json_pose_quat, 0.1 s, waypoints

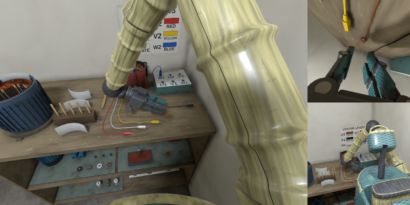R 612 -98 68, -14 -88 -46, 99 -15 -1, 32. Camera 132 -9 549, 73 -9 -68, -12 -99 0
{"arm": {"position": [0.612, -0.098, 0.068], "rotation": [0.335, 0.644, 0.561, -0.397], "gripper": 0.032}}

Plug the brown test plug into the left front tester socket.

{"arm": {"position": [0.611, -0.108, 0.056], "rotation": [0.335, 0.645, 0.561, -0.397]}}
